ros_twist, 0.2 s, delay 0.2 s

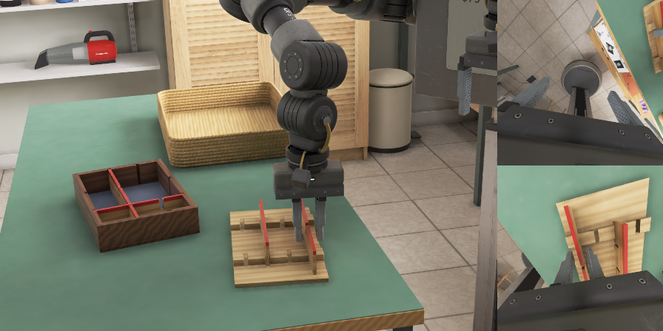R 550 -136 885, 1 0 -100, 67 -74 0, 24. L 372 106 1087, 0 0 -100, 0 -100 0, 110. Base. Camera 1557 596 1511, -71 -60 -37, -63 77 -4

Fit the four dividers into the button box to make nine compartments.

right_twist: {linear: {x: 0.000, y: 0.000, z: 0.000}, angular: {x: 0.00, y: 0.00, z: 0.00}}
right_gripper: {position: 0.000}
left_twist: {linear: {x: 0.000, y: 0.000, z: 0.000}, angular: {x: 0.00, y: 0.00, z: 0.00}}
left_gripper: {position: 0.110}
cmd_vel: {linear: {x: 0.000, y: 0.000}, angular: {z: 0.00}}
